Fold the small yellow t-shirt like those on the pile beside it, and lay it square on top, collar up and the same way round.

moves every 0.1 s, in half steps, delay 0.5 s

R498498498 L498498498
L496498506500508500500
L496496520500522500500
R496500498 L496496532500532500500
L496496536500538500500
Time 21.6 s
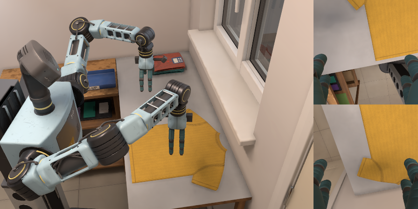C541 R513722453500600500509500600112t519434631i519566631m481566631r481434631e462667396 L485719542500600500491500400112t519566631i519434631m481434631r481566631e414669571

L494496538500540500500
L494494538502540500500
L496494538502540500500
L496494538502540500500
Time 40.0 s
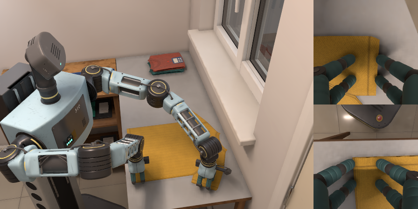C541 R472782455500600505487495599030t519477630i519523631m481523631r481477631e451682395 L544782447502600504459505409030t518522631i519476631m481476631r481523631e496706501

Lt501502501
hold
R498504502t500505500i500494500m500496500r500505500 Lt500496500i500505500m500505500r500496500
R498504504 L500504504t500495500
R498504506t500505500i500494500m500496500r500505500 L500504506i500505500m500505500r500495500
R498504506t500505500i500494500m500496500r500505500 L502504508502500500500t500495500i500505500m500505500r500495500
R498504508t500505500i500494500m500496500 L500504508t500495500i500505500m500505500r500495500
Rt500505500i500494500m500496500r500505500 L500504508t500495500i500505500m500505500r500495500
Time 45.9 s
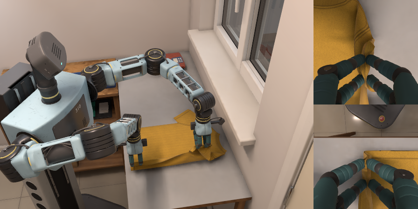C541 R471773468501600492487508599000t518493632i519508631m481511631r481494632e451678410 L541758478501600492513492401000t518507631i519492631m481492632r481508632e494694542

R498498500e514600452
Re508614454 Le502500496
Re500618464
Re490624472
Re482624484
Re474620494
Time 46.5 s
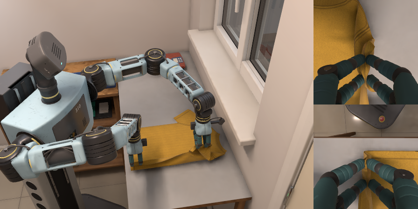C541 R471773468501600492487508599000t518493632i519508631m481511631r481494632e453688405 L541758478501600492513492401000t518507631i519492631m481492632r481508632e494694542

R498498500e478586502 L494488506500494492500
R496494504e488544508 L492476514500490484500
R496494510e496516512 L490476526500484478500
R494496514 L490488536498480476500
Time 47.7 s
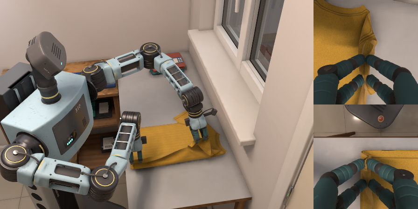C541 R470773472501600491487509599000t518493632i519508631m481511631r481494632e449719403 L540756486521597493527487405000t518507631i519492631m481492632r481508632e486693555

R496508512 L492530538490480506500
R496508512498500500500 L492532534490482510500
R496508512 L494534532490484512500
R496510510 L496536528490486516500
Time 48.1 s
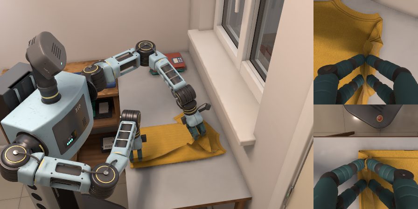C541 R470773474501600491487509599000t518493632i519508631m481511631r481494632e449719405 L539759494528596491539480410000t518507631i519492631m481492632r481508632e481695563

R498512508 L496538526492486518500
R496512506 L498538520492488520500
R496512506 L498540516492490520500
R498512504 L498540514492494522500
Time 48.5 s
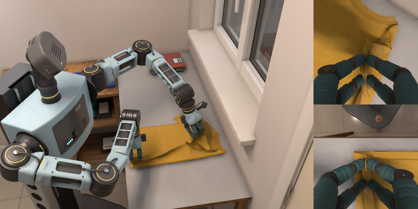C541 R470775477501600491487509599000t518493632i519508631m481511631r481494632e449720408 L538764500525596488550476417000t518507631i519492631m481492632r481508632e477697566

R498512502498500498500 L498540510492496522500
R498510500 L498536506494496520500
L498524502496498512500
hold
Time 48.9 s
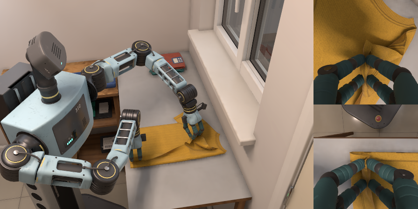C541 R469777478501600490487510599000t518493632i519508631m481511631r481494632e449720410 L538771505516598484559478422000t518507631i519492631m481492632r481508632e477698566

hold
hold
hold
R498500502502500500500i500462472m500462473 L496500500502500500500i500537473
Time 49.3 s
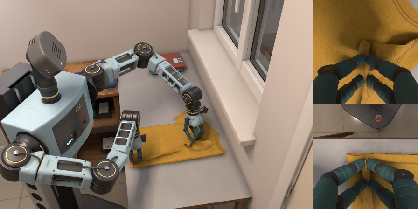C541 R470779479502599489487511599000t518493632i519508631m481511631r481494632e449721411 L537778506504598480563482425000t518507631i519492631m481491632r481508632e480700564

R498500504504500500500t500520488i500470481m500470481r500527480 L494498502504500500500t501481488i500529481m500530480r500471480
R496500506504500502500t500502496i500492494m500491494r500506494 L492498504506500500500t501498496i500507494m500508493r500493493
R496500506506500502500t500488499i500511499m500509499r500487499 L492498506508500500500t501513500i500489500m500490499r500511499
R496500508t500486500i500515500m500513500r500484500 L492498506508500498500t501515501i500485501m500486500r500514500
R498498508506500500500t500485501i500517501m500515501r500482500 L492498506508500498500t500515501i500483502m500484501r500516501
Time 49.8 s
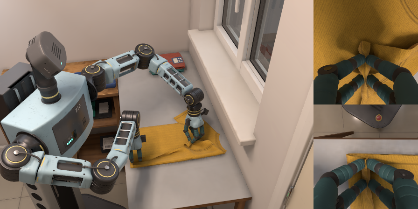C541 R469779479502599490487511599000t518493632i519508631m481511631r481494632e449721411 L537779506503598480563483425000t518507631i519492631m481491632r481508632e480700564

R498498508506500500500t500493501i500509501m500508501r500491501 L492496506508498498500t500506501i500491501m500491501r500509501
R496498506506500500500t500499500i500503500m500502500r500497500 L492496504t500501500i500497500m500497500r500503500
R496500506506500500500t500501500i500499500r500501500 L492496504506500500500
R496500506t500504499i500493499m500493499r500507499 L492498504508500500500m500501500r500499500
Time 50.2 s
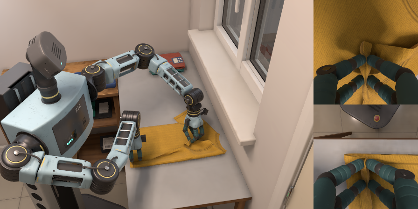C541 R469780480501600492487508599008t518487630i519511630m481512630r481489630e449721410 L536779507503599483563485424008t518513630i519489630m481489630r481512630e480700564

R496498508506500500500t500508498i500488497m500488497r500512497 L492498504508500500500
R496498508i500487496m500488496r500512496 L494498504508500498500
R498498508506502502500i500493498m500493498r500507498 L494496506508500498500
R498500506t500502500i500498500m500499500r500501500 L492496506508500498500
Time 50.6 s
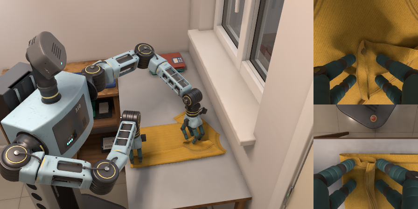C541 R469779481501600495487505599030t518477631i519523631m481523631r481477631e448722410 L536779508504599487564488424029t519523631i519478631m481477631r481523631e479700564

R498500504504500500500t500500501i500502502m500502502r500498502
Rt500499501i500503502m500503502r500497502
hold
R496498498500500500500i500502501m500502501
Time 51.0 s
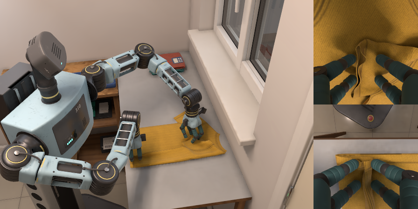C541 R469779483500600498487502599011t518484629i519512628m481512628r481488628e448722410 L535779509504600491564491423029t519522631i519478631m481478631r481522631e480699564

Rr500499501
Ri500502501r500498501
R498500502502500500500t500499501m500502501 L496500500t500501500i500499500m500499500r500501500
R498500508t500496501i500505501m500504501r500496501 L492500504502500502500
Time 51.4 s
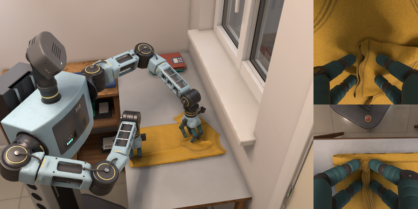C541 R469780484500600500487500599013t518484630i519513630m481514630r481486630e448723410 L534779510505600494564493423029t519522631i519478631m481478631r481522631e480699564

R496500512504500500500t500494501i500507501m500507501r500493501 L490500508504500504500
R496498516506500500500t500494500i500508500m500507500r500493500 L486498512504500504500
R496498518508500500500m500505500 L484498516506500504500
R496498518508500502500i500503500 L484498516506500504500
R494498518508500502500 L482498518506500504500
R494496520510500502500 L480494520506500504500
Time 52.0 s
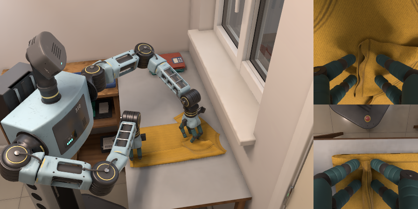C541 R469780485500600501487499599021t518481631i519518631m481518631r481482631e448723411 L533779511504600495564494423030t519523631i519477631m481477631r481523631e479699564

R494490520510500500500 L478486524
R496482518510500500500 L478474524
R496474514510500500500 L480466522
R496470510508500500500 L484460516
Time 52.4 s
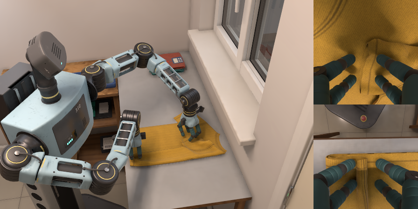C541 R468779488499600505487495599030t518477631i519523631m481523631r481477631e448723412 L531779514501600498564498423030t519523631i519477631m481477631r481523631e478699565

R498468504 L488460510
R498468502 L492460506
R498468500 L494460504
R496470498498500500500 L496460502
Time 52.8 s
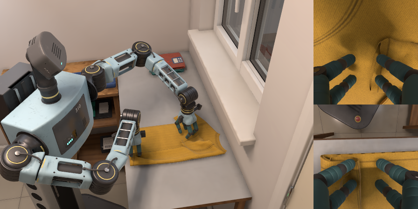C541 R468778491498599510487490599030t518477631i519523631m481523631r481477631e448724412 L528776517500600500564500423030t519523631i519477631m481477631r481523631e475699569

R498470496 L496460502
R498470494496500500500 L496462500
R498472494 L496466500
R498474494 L498470500
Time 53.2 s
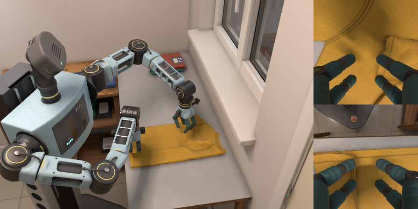C541 R468772492498599513487487598030t518477631i519523631m481523631r481477631e448722411 L526769519500600500564500423030t519523631i519477631m481477631r481523631e472698571

R498480496498500500500 L498476500
R498488496
hold
hold
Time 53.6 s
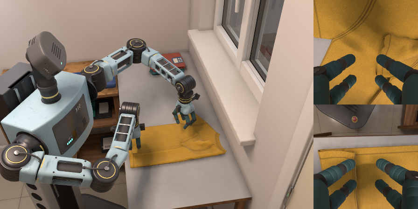C541 R468767492498599512487488598030t518477631i519523631m481523631r481477631e449720412 L526763520500600500564500423030t519523631i519477631m481477631r481523631e471697572

hold
B498503500
B494512500
B487524500
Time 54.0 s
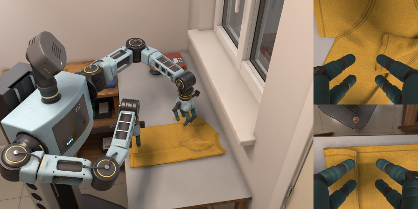C541 R468764491498599511487489599030t518477631i519523631m481523631r481477631e450719412 L526760520500600500564500423030t519523631i519477631m481477631r481523631e471696572

B481536500
L496500508 B476544500
B474549500
B473549500
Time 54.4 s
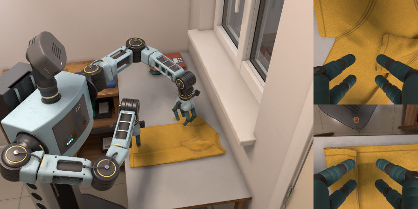C541 R468764494498599511487489599030t518477631i519523631m481523631r481477631e449719414 L526760522500600501564501423030t519523631i519477631m481477631r481523631e470696574

B475546500
B479539500
B485529500
B491516500
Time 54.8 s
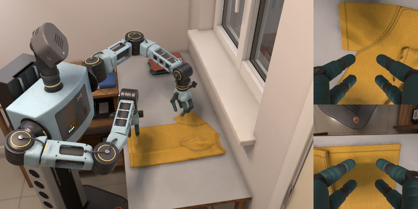C541 R465764514498599510487490599030t518477631i519523631m481523631r481477631e447719435 L524760543500600500564500423030t519523631i519477631m481477631r481523631e468696595

hold
hold
hold
hold
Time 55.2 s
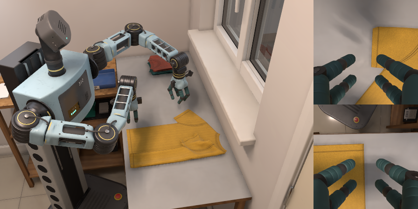C541 R464764534498599510487490599030t518477631i519523631m481523631r481477631e445719454 L522760563500600500564500423030t519523631i519477631m481477631r481523631e467696614

hold
hold
hold
hold
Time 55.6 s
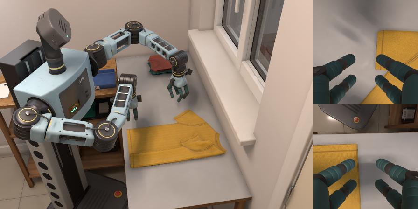C541 R463764534498599511487489599030t518477631i519523631m481523631r481477631e445719455 L522760562500600500564500423030t519523631i519477631m481477631r481523631e467696615

R498504494498500500500 L502506494
R496512494496500500500 L506514492
R496518490494500498500 L512524488498500498500
R498522486492500498500 L516530484
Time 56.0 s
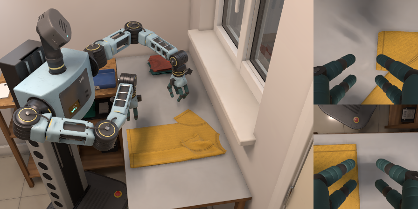C541 R463764535498599510487490599030t518477631i519523631m481523631r481477631e445719455 L522760564500600500564500423030t519523631i519477631m481477631r481523631e466696616

R498526482490500498500 L518536482498500496500
R496528482490500498500 L518538480496500496500
R496530482490500498500 L520540480
R496530482490500498500 L520540480496500496500
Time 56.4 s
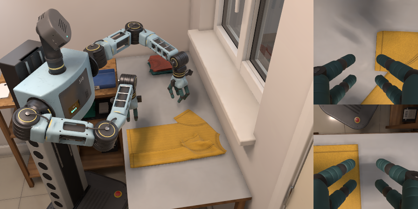C541 R463767534498600508487492599030t518477631i519523631m481523631r481477631e445719455 L523763562500600500564500423030t519523631i519477631m481477631r481523631e468697614

R498530480490500498500 L520538480
R498526482490500498500 L518534482
R498522484490500498500 L516530484498500498500
R496518488 L512524486
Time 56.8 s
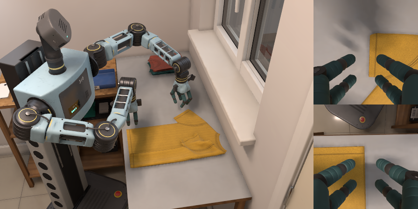C541 R463771531499600503487497599030t518477631i519523631m481523631r481477631e445720455 L526769559501600498564498423030t519523631i519477631m481477631r481523631e471698612

R496512492 L506516492498500498500
R498506496498500500500
hold
L498498498500500498500
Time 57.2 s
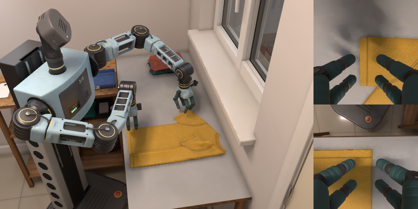C541 R463776528500600496487504599030t518477631i519523631m481523631r481477631e444720455 L531776556502600497564496423030t519523631i519477631m481477631r481523631e475699608

hold
hold
R498502498 L498500500
R496506498 L498504500
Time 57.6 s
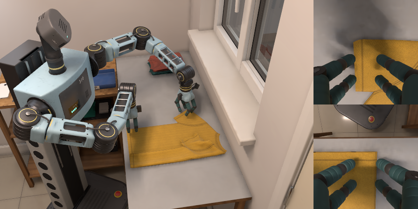C541 R463777527500600495487505599030t518477631i519523631m481523631r481477631e444721455 L531778555503600496564495423030t519523631i519477631m481477631r481523631e476700607

R496510498500500498500 L498510500
R496512498 L498512500
R496514498 L496512500
R496514498 L496512500
R496514500 L496512500
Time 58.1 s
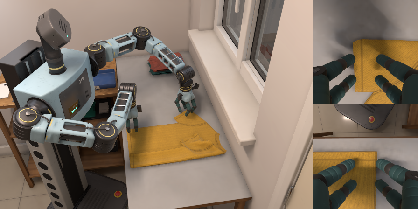C541 R463778527500600495487505599030t518477631i519523631m481523631r481477631e444721456 L531778555503600496564495423030t519523631i519477631m481477631r481523631e476700607

L498508500
R498504500
hold
hold
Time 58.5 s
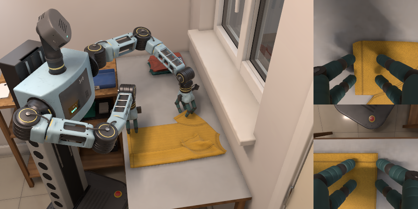C541 R463780527501600495487505599030t518477631i519523631m481523631r481477631e444722455 L531780555503600496564495423030t519523631i519477631m481477631r481523631e476701607

hold
R498502498 L498500498
R498504498 L498502498
R498506498
